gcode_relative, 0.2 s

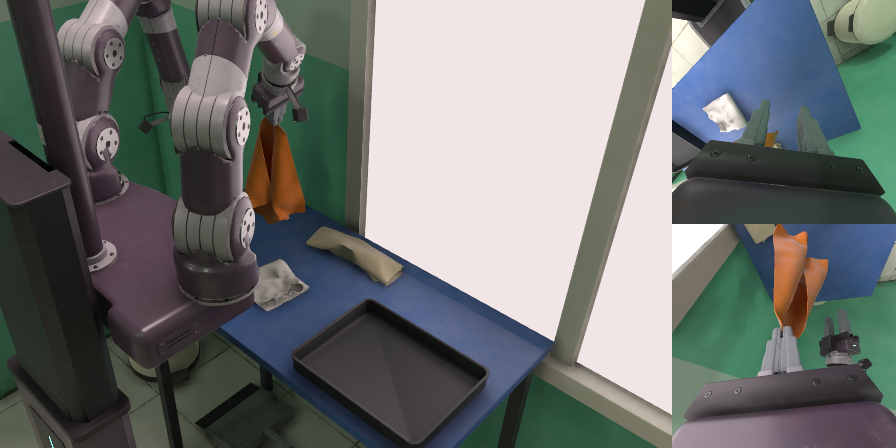R 438 94 376, 27 45 -85, -96 12 -24, 2. L 350 282 195, 1 -9 -100, 70 72 -6, 39. Base. Camera -444 -913 1041, 60 56 -58, 69 -72 1

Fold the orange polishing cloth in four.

T1 G91 G1 X0.4 Y-1.1 Z0.0 A0.0 B0.0 C0.0 S4.8
